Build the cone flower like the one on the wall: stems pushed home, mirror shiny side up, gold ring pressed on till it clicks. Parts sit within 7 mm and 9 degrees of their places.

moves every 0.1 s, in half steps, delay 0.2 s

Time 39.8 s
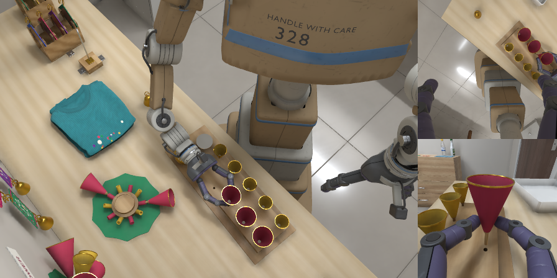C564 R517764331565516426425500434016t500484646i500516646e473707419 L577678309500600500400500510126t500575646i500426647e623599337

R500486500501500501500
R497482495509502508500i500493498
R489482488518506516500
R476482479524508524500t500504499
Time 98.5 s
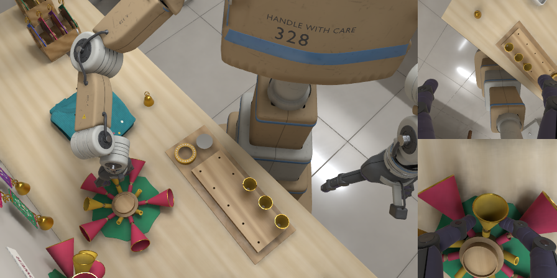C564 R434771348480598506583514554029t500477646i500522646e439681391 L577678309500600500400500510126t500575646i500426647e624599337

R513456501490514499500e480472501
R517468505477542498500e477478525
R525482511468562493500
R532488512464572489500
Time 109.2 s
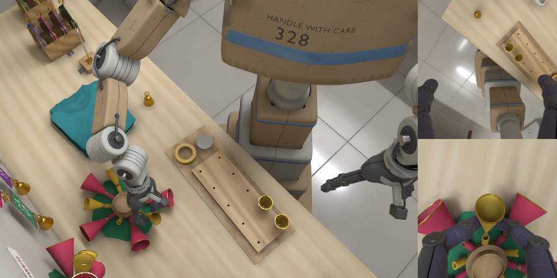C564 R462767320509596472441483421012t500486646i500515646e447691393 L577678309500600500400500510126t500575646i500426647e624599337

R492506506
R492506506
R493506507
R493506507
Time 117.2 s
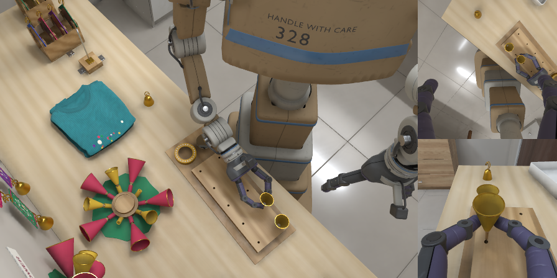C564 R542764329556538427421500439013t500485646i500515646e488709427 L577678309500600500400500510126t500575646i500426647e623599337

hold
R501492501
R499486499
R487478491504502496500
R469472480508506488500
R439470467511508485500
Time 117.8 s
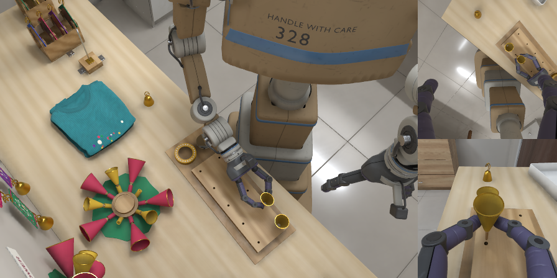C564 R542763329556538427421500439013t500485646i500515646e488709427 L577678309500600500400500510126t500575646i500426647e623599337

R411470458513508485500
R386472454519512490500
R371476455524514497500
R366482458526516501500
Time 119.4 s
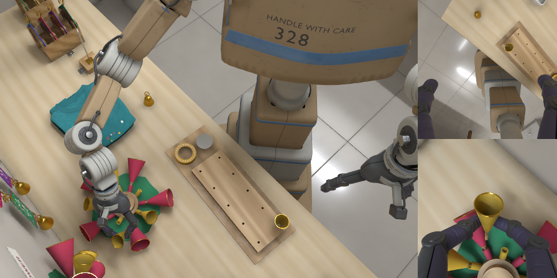C564 R442761305508588452401512506012t500485646i500514646e449692393 L577678309500600500400500510126t500575646i500426647e624599337

R501510511507506507500
R505502507503502503500
hold
hold
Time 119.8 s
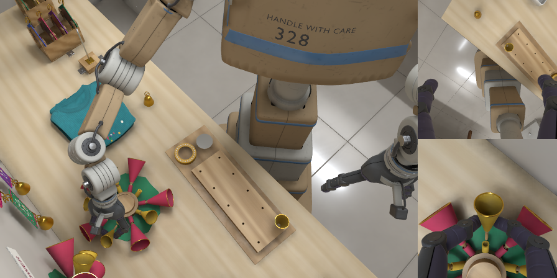C564 R437766307494593464402501520012t500485646i500514646e450691388 L577678309500600500400500510126t500575646i500426647e624599337

hold
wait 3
R504496501
Rt500505498
R503494503
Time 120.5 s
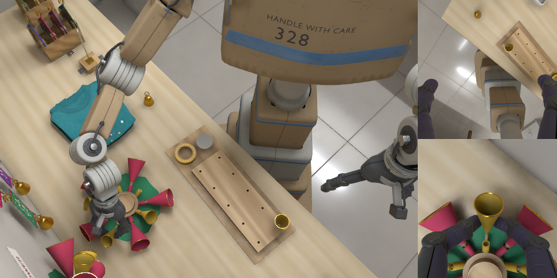C564 R437766307493593465402500520012t500485646i500514646e451692388 L577678309500600500400500510126t500575646i500426647e624599337

hold
R502496504
R502498507
R502498510
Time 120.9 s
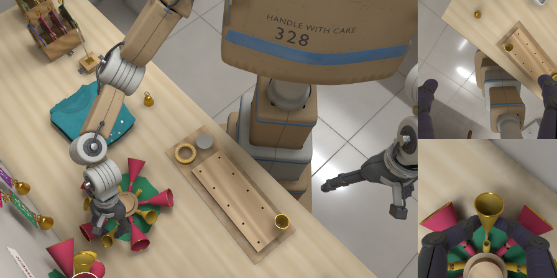C564 R437766307493593465402500520012t500486646i500515646e451692388 L577678309500600500400500510126t500575646i500426647e624599337

R503500511
R505502510
R505500507499500501500
hold
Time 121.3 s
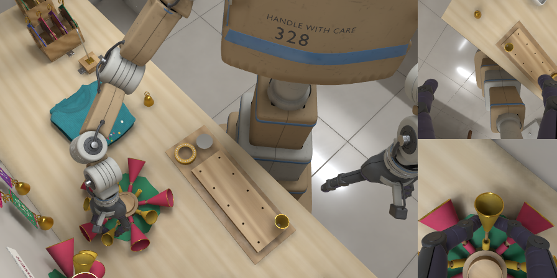C564 R437767309493593465402500520012t500486646i500515646e451692389 L577678309500600500400500510126t500575646i500426647e624599337

hold
hold
R500496503
R500498503
R500500506
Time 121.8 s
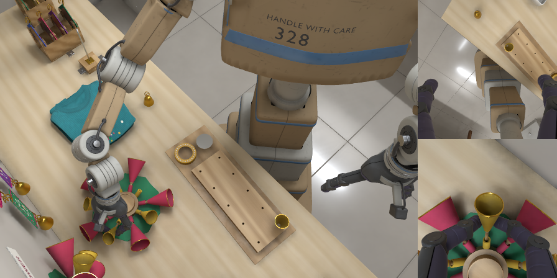C564 R438767309492593464402500520012t500486646i500515646e451693390 L577678309500600500400500510126t500575646i500426647e624599337

R503502508
R503504511
R505506512
R505506512
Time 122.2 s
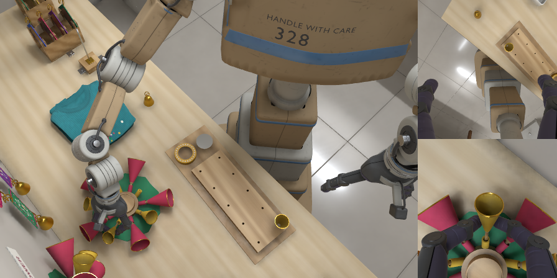C564 R437768310492593464402500520012t500486646i500515646e451693391 L577678309500600500400500510126t500575646i500426647e624599337

R505506512
R503504511
R502500507
R503500505
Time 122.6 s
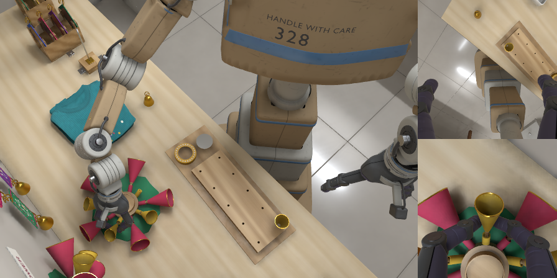C564 R438770312492593464402500520012t500486646i500515646e451694393 L577678309500600500400500510126t500575646i500426647e624599337

hold
hold
R502496504
hold
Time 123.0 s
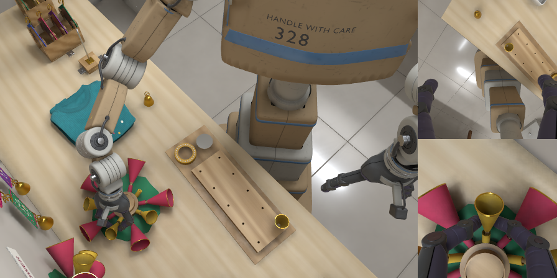C564 R438771313492593464402500520012t500486646i500515646e451694394 L577678309500600500400500510126t500575646i500426647e624599337

hold
hold
Rt500502499i500497499
Rt500499500i500499500
Rt500498500i500502500
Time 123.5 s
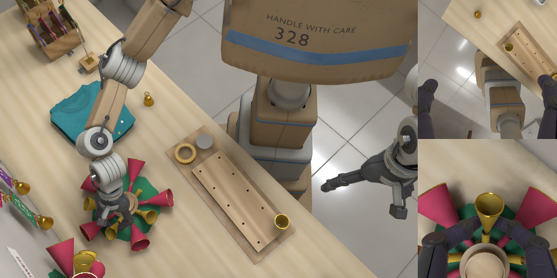C564 R438771313492593464402500520012t500485646i500515646e451694394 L577678309500600500400500510126t500575646i500426647e624599337

Rt500496500i500504500
Rt500493500i500508500
hold
Ri500504500
hold
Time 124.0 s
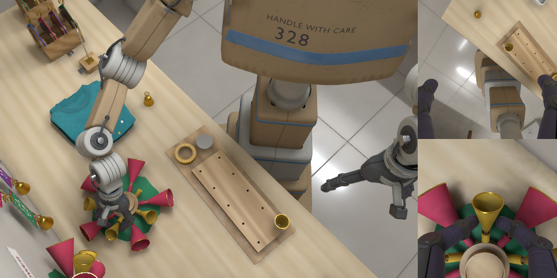C564 R438771313492593464402500520024t500480646i500520646e451694394 L577678309500600500400500510126t500575646i500426647e624599337

R503494503
R503488505
R503476511
R505464515e486492506
R512456514501492501500
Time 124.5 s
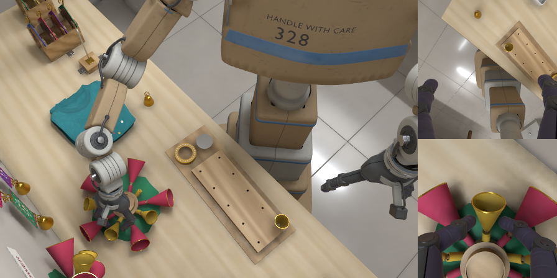C564 R438771314492593464402500520028t500477646i500522646e451694395 L577678309500600500400500510126t500575646i500426647e624599337

R523452510502480504500
R547456502501466501500
R579462490501452490500
R605472481498448482500
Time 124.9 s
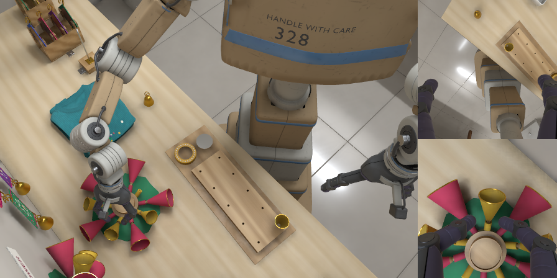C564 R441762316493593464401498513028t500477646i500522646e448692397 L577678309500600500400500510126t500575646i500426647e624599337

R623484476496448478500
R633494477493448475500
R636502483490450475500
R635506487487454475500
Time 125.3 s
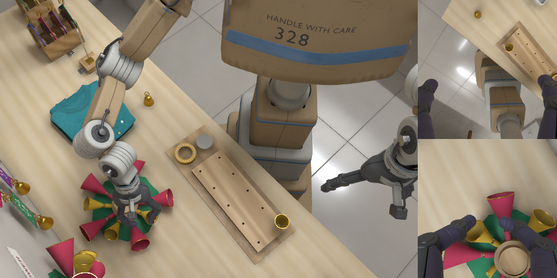C564 R462757312516592464403508476028t500477646i500522646e450692391 L577678309500600500400500510126t500575646i500426647e624599337

R636510493486458477500
R636512495483460477500
R638516502482458476500
R636520510479460476500
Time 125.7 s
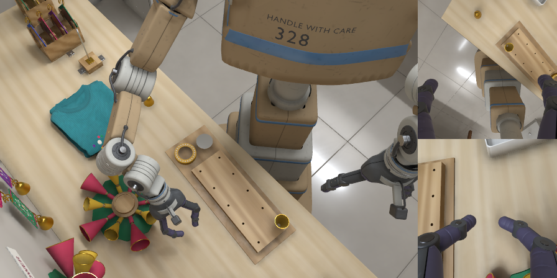C564 R492759309544583467420520443028t500477646i500522646e459696385 L577678309500600500400500510126t500575646i500426647e624599337

R634520515475460477500
R624518523472462477500
R612516528471466482500
R592514526471470490500
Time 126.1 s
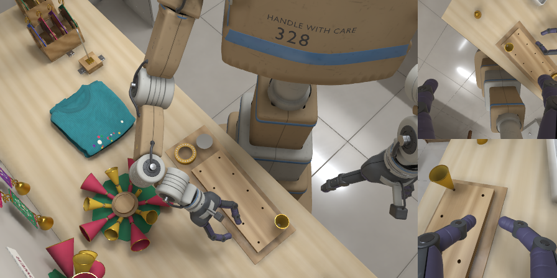C564 R523763310567569473446521419028t500477646i500522646e470699380 L577678309500600500400500510126t500575646i500426647e623599337

R565508521474476499500
R540506515480484504500
R522504509489492503500
R512502505493496502500
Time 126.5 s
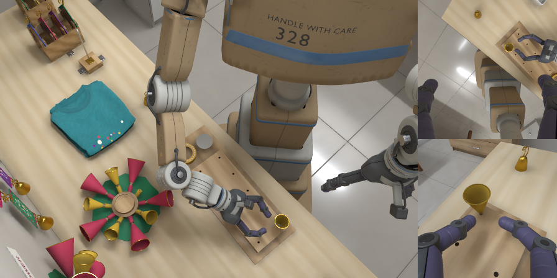C564 R542766315578558477466509406028t500477646i500522646e479701378 L577678309500600500400500510126t500575646i500426647e623599337

hold
hold
hold
hold
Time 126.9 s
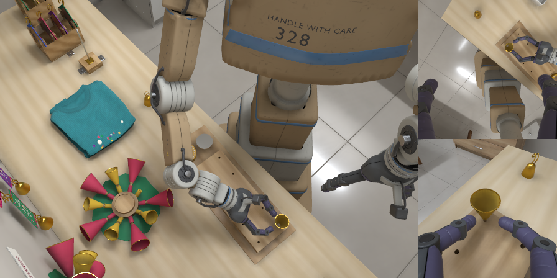C564 R546767316579557477472500404028t500477646i500522646e480701379 L577678309500600500400500510126t500575646i500426647e623599337

hold
R499498504
hold
R500496503
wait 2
R504498501
R509498502
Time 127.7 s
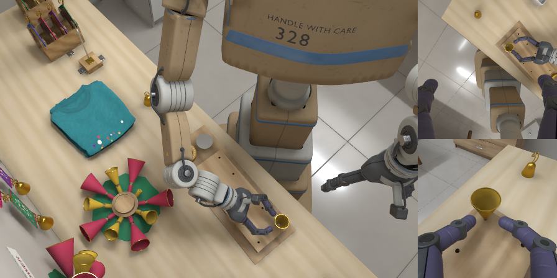C564 R546767316579557477472500404028t500477646i500522646e480701379 L577678309500600500400500510126t500575646i500426647e623599337

R514502502
R517506502
R520508499t500504499i500495499
R521510497t500500501i500500501
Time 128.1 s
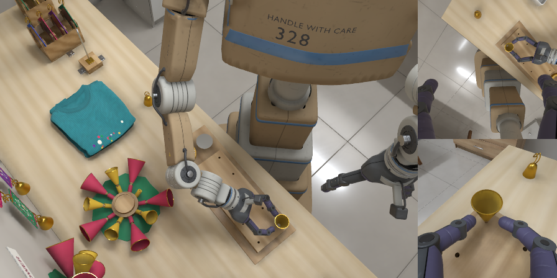C564 R548768316579557477472500404028t500477646i500522646e481701379 L577678309500600500400500510126t500575646i500426647e623599337

R518508498t500503499i500495499
R513506498t500499500i500501500
hold
Rt500499501
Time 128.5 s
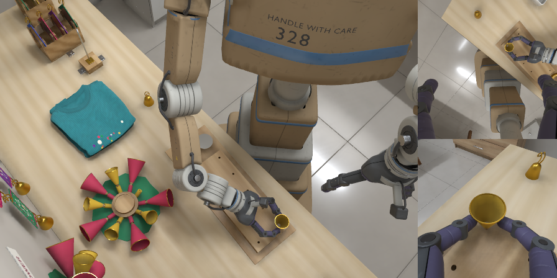C564 R552771315579557477472500404023t500479646i500519646e485701376 L577678309500600500400500510126t500575646i500426647e623599337

hold
Rt500504500i500496500
Rt500505500
Rt500505500
Rt500504500i500496500
